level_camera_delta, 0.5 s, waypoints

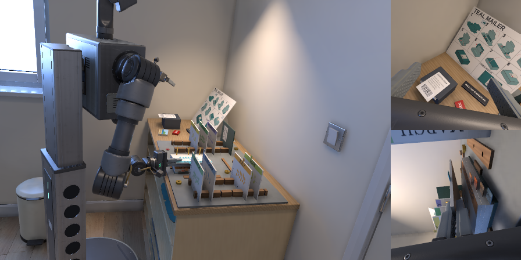R -7 594 1228, 87 4 49, 4 99 -16, 4. L -142 332 1769, 54 49 69, 79 -2 -61, 110. Base. Camera 652, 4 33 94, 99 -12 0

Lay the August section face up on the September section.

R500500499500500500514 L500500500 B500500500
